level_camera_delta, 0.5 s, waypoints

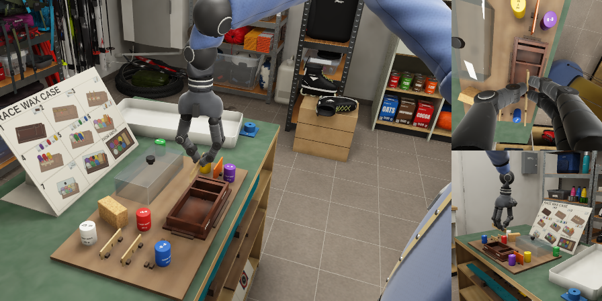R -35 514 841, 3 99 -10, 98 -5 -21, 0, tips 0 -10 176, 15 11 178, -15 11 178. Camera 687, 3 51 86, 100 -6 0

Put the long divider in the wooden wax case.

R500581482498513498500t500515493i500488495m500488495
